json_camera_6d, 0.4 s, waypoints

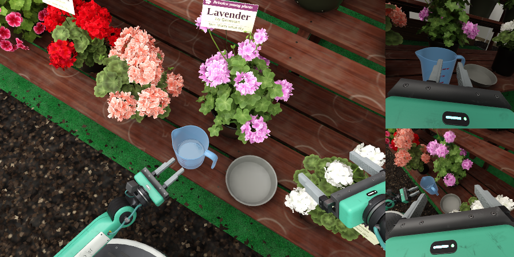R 278 82 622, -29 -45 85, 92 -36 13, 110. L -52 119 957, 75 -61 27, 66 69 -28, 32. Camera 1348, 0 -40 -92
{"right": {"position": [0.278, 0.082, 0.622], "rotation": [-0.244, -0.819, -0.519, 0.925, -0.358, 0.129], "gripper": 0.110}, "left": {"position": [-0.052, 0.119, 0.957], "rotation": [0.020, -0.390, -0.921, 0.664, 0.693, -0.279], "gripper": 0.032}}

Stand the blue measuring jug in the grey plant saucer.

{"right": {"position": [0.278, 0.082, 0.622], "rotation": [-0.246, -0.819, -0.519, 0.925, -0.358, 0.128], "gripper": 0.110}, "left": {"position": [0.017, 0.175, 1.006], "rotation": [-0.095, -0.269, -0.958, 0.750, 0.614, -0.247], "gripper": 0.032}}
